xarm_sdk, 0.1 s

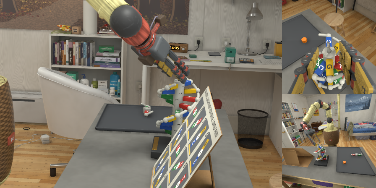R 725 -44 258, 49 65 -59, 80 -60 0, 44. Camera 696 -1428 527, -5 97 -24, 100 6 3
arm.set_servo_cartesian([725.0, -44.1, 258.0, 179.6, -54.1, 53.3])
arm.set_gripper_position(286)

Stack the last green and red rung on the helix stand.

arm.set_servo_cartesian([703.9, -60.2, 284.8, 180.3, -54.5, 54.0])
